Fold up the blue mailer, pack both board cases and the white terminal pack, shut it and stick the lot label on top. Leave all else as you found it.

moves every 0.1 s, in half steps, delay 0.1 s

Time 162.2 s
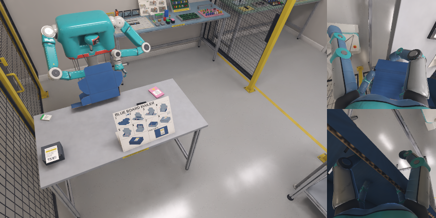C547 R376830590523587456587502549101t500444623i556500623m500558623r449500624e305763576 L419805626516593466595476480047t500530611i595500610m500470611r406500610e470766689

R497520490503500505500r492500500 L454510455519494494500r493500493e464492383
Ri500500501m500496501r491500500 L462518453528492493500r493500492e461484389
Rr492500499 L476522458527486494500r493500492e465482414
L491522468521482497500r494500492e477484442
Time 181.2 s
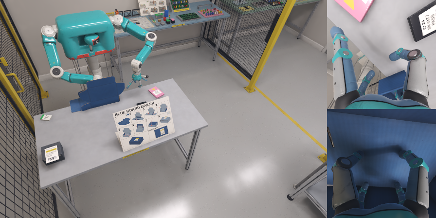C547 R384828576501600501596500472099t500443623i556500623m500556623r444500623e313758574 L461801596499600501554501416047t500530612i592500612m500470612r404500608e485729662

L474496437499520498500
Rr500500501 L447498468
L439498502
L442498535498490501500
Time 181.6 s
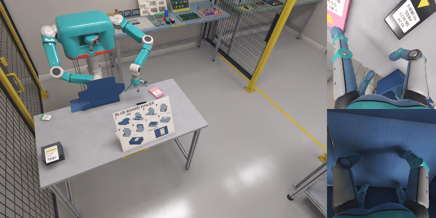C547 R384828576501600501596499472099t500443623i557500623m500556623r444500623e313758574 L458800584500600501540501409047t500530612i592500612m500470612r404500608e479730651

Ri502500500 L450498554500480500500
L445500554500478500500
L436500541501478502500
L426500519501476502500
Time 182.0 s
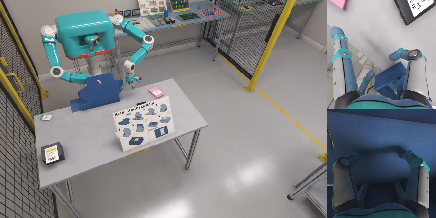C547 R384828576501600501596500472099t500443623i556500623m500556623r444500623e313758574 L446800593501600500551500414047t500530612i592500612m500470612r406500611e481731654

L421500494500472500500
L431500468500470500500
Ri503500501 L448500449500470500500
L475498443502480499500r492500494
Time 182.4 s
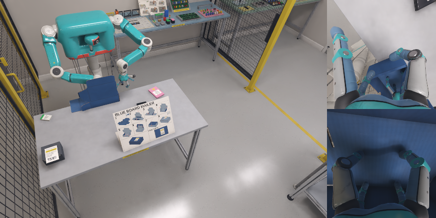C547 R384828576501600500596499472099t500443623i556500623m500556623r444500623e313758574 L432800593500600500568500427047t500530612i592500612m500470612r411500614e476735649

L495498455500490500500r492500493
L504492503r492500493
L504488555r492500492
Ri503500502 L508486583500498500500r492500492
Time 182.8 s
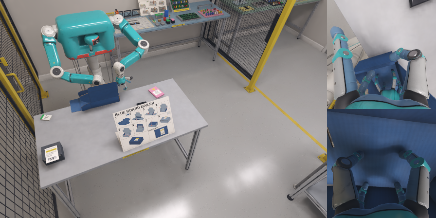C547 R384828576501600500596499472099t500443623i556500623m500556623r444500623e313758574 L428800587500600500575500434047t500530612i592500612m500470612r407500611e472736644

L509484589501496502500r493500492
L511478588501494502500
Rr501500500 L514476586502492499500r498500498
L516476585502490499500r500500501
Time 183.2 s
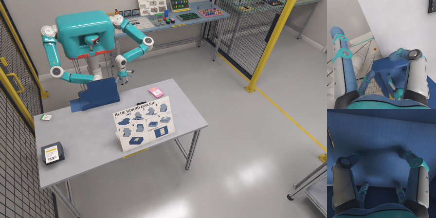C547 R384828576501600501596499472099t500443623i556500623m500556623r444500623e313758574 L429797603499600500576500435047t500530612i592500612m500470612r402500607e481735657

L516476578503490501500r501500501
L510484550r502500502
hold
L500500500500500500500
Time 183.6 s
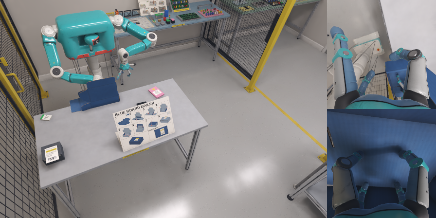C547 R384828576501600501596499472099t500443623i556500624m500556623r444500623e313758574 L433792621500600500580501440047t500530612i592500612m500470612r402500607e487732668

Ri504500500
hold
R497512504i503500500
R497478506 L502498499
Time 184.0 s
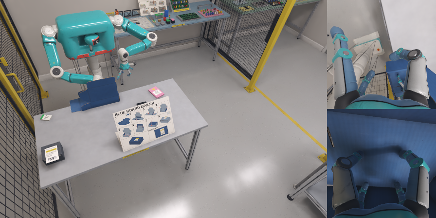C547 R384828576501600501596499472099t500443623i556500623m500556623r444500623e313758574 L433792621500600500580500441047t500530612i592500612m500470612r403500608e487732668

R494436510
R495402512i499500500
R488400511
R466420501498508501500i498500500r499500500
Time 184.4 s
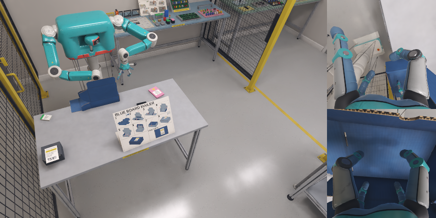C547 R383814578500600500596500471099t500443623i558500624m500556623r444500623e311754570 L433792621500600500580501440047t500530612i592500612m500470612r403500608e487732668

R440444490500518500500
R418470484500524500500i499500500
R405486482500526500500
R404494481500526500500
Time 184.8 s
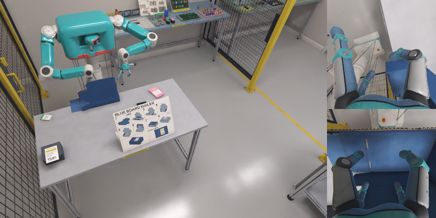C547 R369804576500600499591499459099t500443623i557500623m500556623r444500623e300752566 L433792621500600501580501440047t500530612i592500612m500470612r403500608e487732668

R403494479500526500500
R405494478500526500500
R403496479500526500500e403480507
R403496479500528500500e404476513
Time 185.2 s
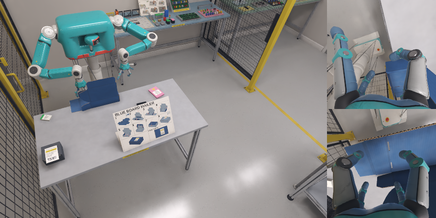C547 R349803571500600499581499442099t500443623i557500623m500556623r444500623e279751566 L433792621500600501580501440047t500530612i592500612m500470612r403500608e487732668

R410494479500526500500
R443496488501516502500
hold
R500498500500500500500
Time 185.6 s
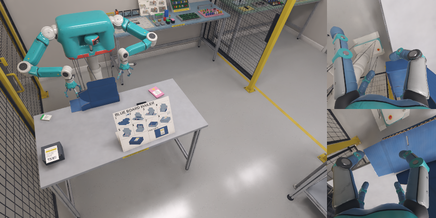C547 R333802567500600499572500430099t500443623i557500623m500556623r444500623e262747569 L433792621500600500580501440047t500530612i592500612m500470612r403500608e487731668

hold
hold
Li503500497
Lt500505504i501500500m500495504r503500503
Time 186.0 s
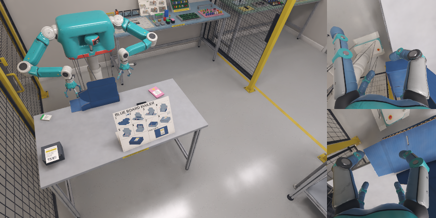C547 R334802567500600499572499430099t500443623i557500623m500556623r444500623e261746569 L433792621500600500580501440047t500530612i592500612m500470612r403500608e487731668

Lt500514510i493500505m500482511r511500508
Lt500529512i485500509m500467512r519500512
Lt500535508i482500510m500463507r521500512
Li486500507
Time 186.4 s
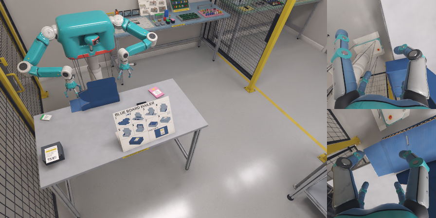C547 R334802567500600499572500430099t500443623i557500623m500556623r444500623e261747569 L433792621500600500580501440089t500550623i584500618m500448624r416500617e487731668

Lt500517499
Lm500495499
hold
hold
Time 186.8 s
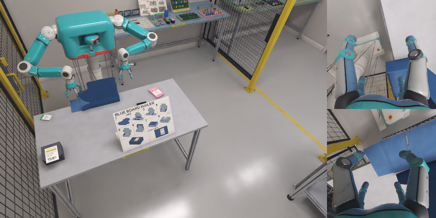C547 R334802567500600499572500430099t500443623i557500623m500556623r444500623e261747569 L433792621500600500580501440126t500573623i573500623m500428623r427500623e487731668

Rt500498501i506500500m500503501r494500500
Rt500493501i520500497m500508501r483500498
Rt500489501i532500490m500513501r473500493
Rt500489500i531500487m500513499r466500486
Ri519500490m500509499r476500488
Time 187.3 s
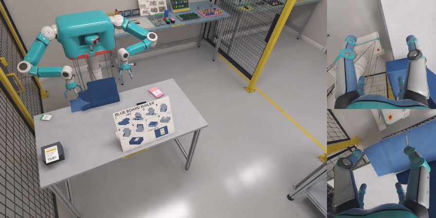C547 R334802567500600499572500430113t500437624i573500622m500564624r430500622e261747569 L433792621500600500580501440126t500573623i573500623m500427623r427500623e487731668

Rt500496499i510500493r485500490
Rt500496499i506500496r494500495
Rt500497499
R497498499500502500500t500503500i503500498m500496500 L493498499500498500500t500496500i495500500m500505500r505500500
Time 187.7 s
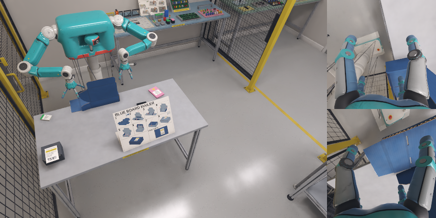C547 R334802567500600499572500430126t500429623i593500611m500573623r405500610e261747569 L433792621500600500580501440126t500573623i573500623m500427623r427500623e487731668

R488500484500508500500t500513500i501500499m500488500 L462504482500494500500t500488500i487500500m500512500r513500500e481516462
R479504463498516501500m500488500 L429512464500488500500m500512500r513500500e461530430
R474508453497520504500t500510500m500489500 L413514455500484500500t500490500i489500500m500511500r512500500
R474508453497522504500t500507500m500489500 L413514455500484500500t500493500i495500500m500504500r505500500
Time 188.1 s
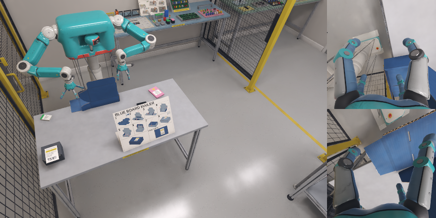C547 R332803563500600499567499426112t500438623i595500609m500563624r404500608e260746569 L425793617499600500583501444113t500563624i563500623m500437623r438500623e483735661

R476506458497522504500t500505500m500489500 L414512457500484500500t500496500i499500500m500501500r501500500
R476506458497520502500t500505500m500489500 L412512458499484498500t500497501i485500501m500514501r515500501
R475506456498520501500t500505500m500489500 L413514455499484498500t500504499i498500500m500502500r501500500
R477506455499522503500t500507500m500489497 L417516450500484500500t500499500i499500500r501500500
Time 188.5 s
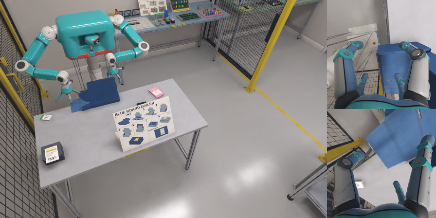C547 R326805554497600497555500417092t500445623i594500611m500551623r404500608e258745569 L407797607500600501589501455101t500557624i557500623m500443624r444500623e468742645

R484508459497520504500t500508500m500488494 L442522438498488501500t500499499i505500499m500496499r494500499
R489510460497518502500t500508500m500488490 L468530426498494501500
R497516458498512501500t500508498m500489490 L489546428r498500500
R506520453498506501500t500507496m500496495 L502564439
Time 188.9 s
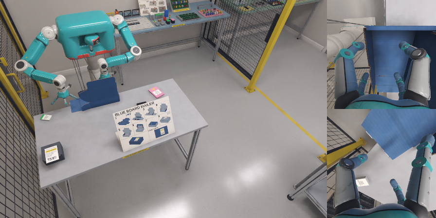C547 R322808544494600497542500409070t500454623i594500611m500537618r404500608e258744569 L394802594500600501593501463099t500556623i556500623m500444623r444500623e454746635

R512524452t500509493m500497497 L509582458
R518524455t500511490 L510586476
R521526456t500511494m500496497r501500501 L506574490
R520528459t500512498i500500499m500485492r504500503 L503556496
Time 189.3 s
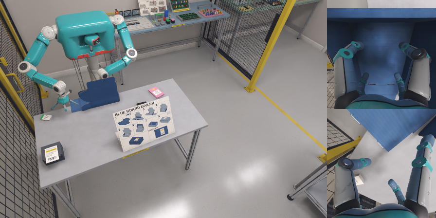C547 R325813534494600497540500408053t500465617i594500611m500531612r404500608e265746567 L395819584499600501593501463099t500556623i556500623m500444623r443500623e446751633

R527530471t500498502i502500498m500500499r500500501 L501534497
R535534489t500498497m500503501 L500518500
R541534507t500498497m500505503 L500514504
R537532516t500500497m500504502 L500518504
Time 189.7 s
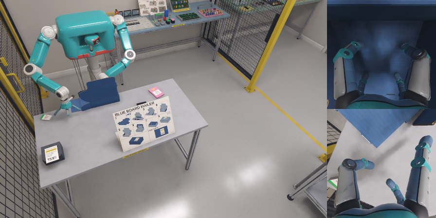C547 R331820528494600497540500408043t500470615i593500612m500526609r405500610e274749566 L395827583499600500593501463099t500556623i556500623m500444623r445500623e443753634

R523518512t500500499r499500499 Lr498500500
hold
Li499500501
Lr497500500
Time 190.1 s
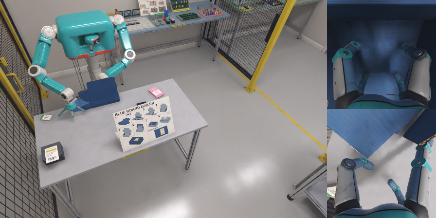C547 R336825530494600496540499408046t500470611i593500611m500529611r404500608e279752567 L395827583499600500593501463099t500556623i557500622m500444623r445500623e443754634

Ri503500497 Li499500502r497500501
hold
R501500497 Lr496500501
L501518506m500500501
R501498497
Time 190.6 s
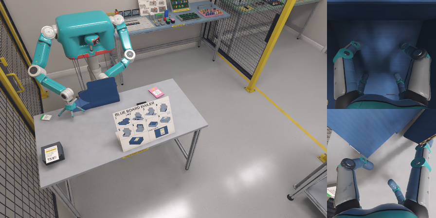C547 R336825530494600496540499408046t500470611i593500612m500530611r404500608e279752567 L395827582499600500593501463099t500556623i557500623m500444623r446500623e442753634

Lr495500501
Li498500501
Lr494500501
R495500516
R487504546 Lr493500500
R480506571500504500500 Lm500500499r493500500
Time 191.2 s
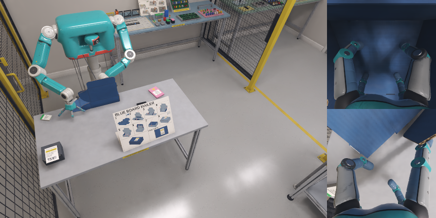C547 R336825531494600496540499408046t500470611i593500612m500530611r404500608e278752567 L395826583499600500593501463099t500556623i557500623m500444624r446500623e443753634

R481502577500508500500i505500496e456510520
R491500578500516500500i505500495e467512519 Li498500501r492500500
R503498579502524499500i505500495
R517498575502528499500
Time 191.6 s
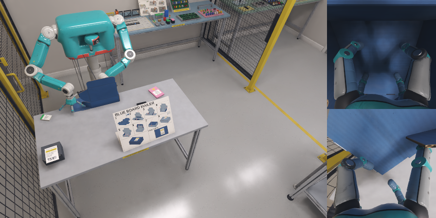C547 R333826547494600496533499406046t500470611i594500611m500530611r404500608e270755571 L395826583499600500593501463099t500556623i556500623m500444623r445500623e443753634

R532498569500528500500i505500495 Lr492500500
R548498560500530500500i506500494
R560500546500532500500
R563500526502528499500i506500494 Lr491500499
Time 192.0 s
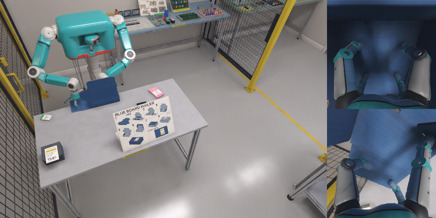C547 R337825560493600498515499401046t500470611i594500611m500530611r404500608e272762576 L395826583499600500593500463099t500556623i556500623m500444623r445500623e443754634

R559500506502522499500i506500494
R550500488500514500500i506500494
R542500476i506500494
R512486484500498500500i505500494
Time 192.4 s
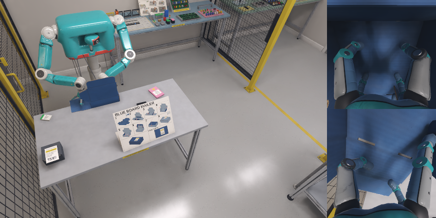C547 R351826565493600500495499400046t500470611i596500609m500530611r404500608e284765577 L395827583499600500593501463099t500556623i556500623m500444623r444500623e443754634

R467462507500492500500i504500495
R441438517500486500500i504500495
R436424509500482500500i503500496e432464481 Lr491500499
R443428500500476500500i503500496
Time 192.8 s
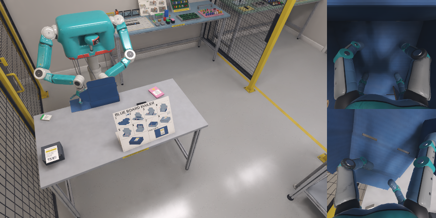C547 R347819565493600499500499400046t500470611i597500607m500530611r404500608e279763575 L395827583499600500593500463099t500556623i556500623m500444623r444500623e443754634

R448446502501470502500i501500499 Li500500501
R450466512501466502500 Lr491500500
R451484523501466502500
R449496531501468502500i500500499 Lr490500500
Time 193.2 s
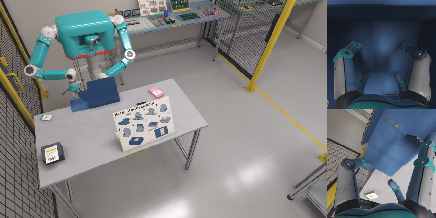C547 R335807566494600497521499402046t500470611i597500608m500530611r404500608e267755572 L395827583499600500593501463099t500556623i556500623m500444623r444500623e443753634

R444504539503476501500
R436508545503484501500
R427512550i501500499
R437532543
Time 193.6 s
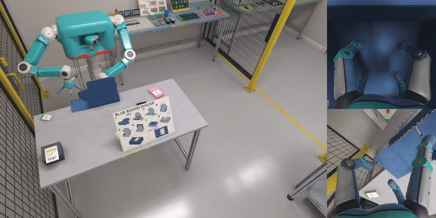C547 R323807574494600497539500408046t500470611i594500610m500530611r404500608e254752576 L395826583499600500593501463099t500556623i556500623m500444623r444500623e443753634

R461564524
R489580501 Li501500501
R513576481i503500497
R530554463
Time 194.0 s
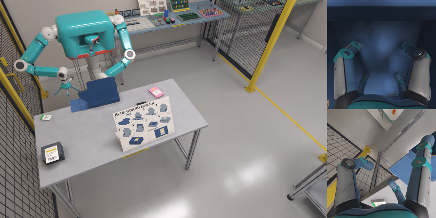C547 R314819580494600497539500408046t500470611i594500611m500530611r404500608e246754583 L395826583499600500593500463099t500556623i556500623m500444623r443500623e443753634

R544522443
R557502443
R571494455i502500498
R580496483
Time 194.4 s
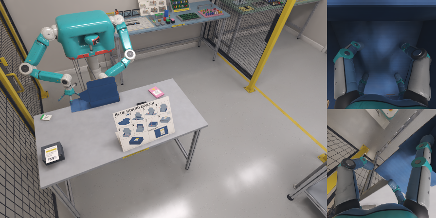C547 R321826572493600497539500408046t500470611i593500611m500530611r404500608e256758580 L395826583499600500593500463099t500556623i556500623m500444623r443500623e443753634

R580496512i503500497 Lr491500499
R569498537i504500496 Li501500501
R548500553i505500495e542522506
R528502558i506500494
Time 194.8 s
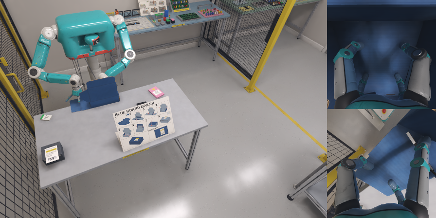C547 R339826572493600497539500408046t500470611i591500613m500530611r404500608e271763578 L395826583499600500593501463099t500556623i556500623m500444623r443500623e443753634

R513502555i507500494 Li502500501
R499492523500500500500i507500493 Lr492500499
R493472479i507500493
R488452450
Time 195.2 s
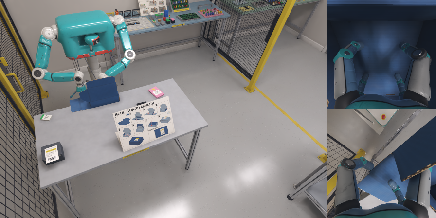C547 R342825582493600497539500408046t500470611i594500611m500530611r404500608e274766580 L395827583499600500593501462099t500556623i556500623m500444623r442500623e443753634

R482440444i506500493
R478434453i505500494 Lr495500499
R473432465i503500497
R478444478i502500499 Li501500501r495500500
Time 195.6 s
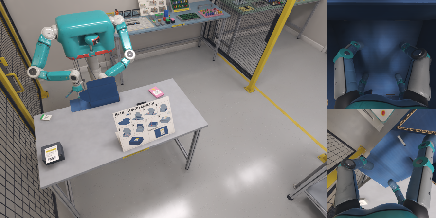C547 R339814572494600497539500408046t500470611i596500608m500530611r404500608e270760575 L395827583499600500593501462099t500556623i557500623m500444623r442500623e442753634

R488472491i501500499 Lr496500500
Ri500500499 Lm500500501
Ri499500500 Lr497500501
hold
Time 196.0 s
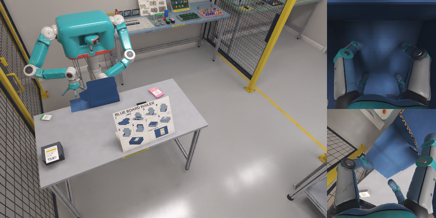C547 R336807569494600497539500408046t500470611i597500608m500530611r404500608e267756573 L395827583500600500593501462099t500556623i557500623m500444623r442500622e442753634

hold
Ri499500501 Lr498500501
R495500503499504498500i499500501 Li500500501
R478504515500518496500
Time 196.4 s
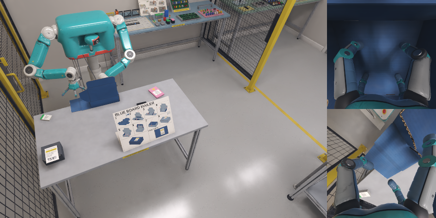C547 R336807569494600497539500408046t500470611i595500608m500530611r404500608e267756573 L395827583499600500593501462099t500556623i557500623m500444623r442500623e442753634

R463508528501532493500 Lr499500500
R457510533500536491500
R458510535500536491500
R461510536500536491500 Lm500499500r500500501
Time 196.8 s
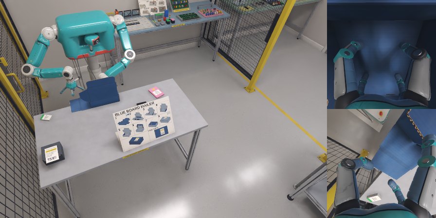C547 R329809574498600497521498402046t500470611i595500609m500530611r404500608e259758578 L395827583499600500593501462099t500556623i557500623m500444623r442500623e442753634

R463512537500536491500e450504542 Lr500500501
R465512536498536492500
R469510534500536491500 Li499500501m500499499r501500501
R471510535500538491500
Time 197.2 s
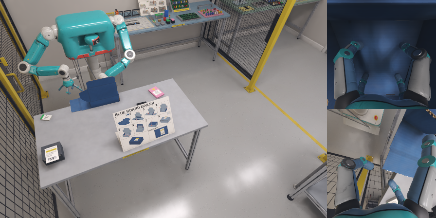C547 R321811582503600496494497400046t500470611i595500609m500530611r404500608e248759588 L395827583499600500593501462099t500556623i557500623m500444623r442500623e442754634

R471512535500536491500
R474514535500536491500 Lr502500501
R477514533500536491500 Lm500500501
R481516531500536491500
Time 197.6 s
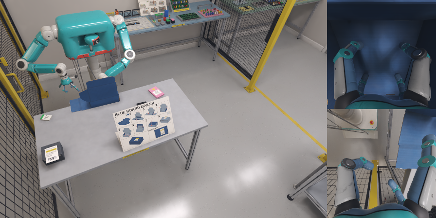C547 R315814589509599495467498406046t500470611i595500609m500530611r404500608e239760599 L395827583499600500593501462100t500556623i557500623m500443623r442500623e442753634

R477524529496534489500 Li498500501
R466542526491530484500 Lm500501500r503500501
R459558521486526480500
R460572515483524478500 Li497500501
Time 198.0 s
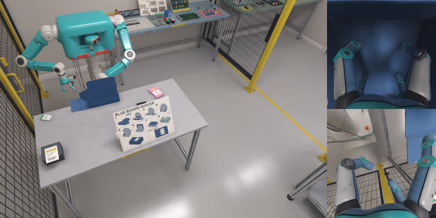C547 R310820596515598489444499417046t500470611i595500609m500530611r404500608e231760614 L395827582499600500593501462100t500556623i557500623m500443623r442500623e442753634

R471578509485520481500e481492577
R485588497491510489500e506514540 Lm500502500
R501584481e524530505 Lr504500501
R517556461 Li497500501
